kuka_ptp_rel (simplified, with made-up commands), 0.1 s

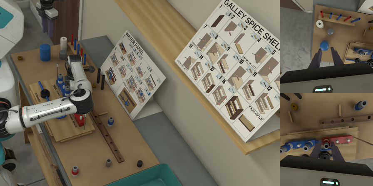R joints 103 15 -103 94 -78 80 -89, 434 -17 90, 0 0 -100, -25 -97 0, 40. L joints 110 67 -93 91 98 -106 43, 451 413 204, 0 0 -100, 30 -95 0, 40. Torso joints 367. Base. Camera -77 -1211 1452, 44 57 -69, 87 -48 15

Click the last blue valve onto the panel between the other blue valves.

R: PTP_REL {A1 0.46, A2 0.06, A3 0.40, A4 -0.02, A5 0.47, A6 0.52, A7 -0.06}
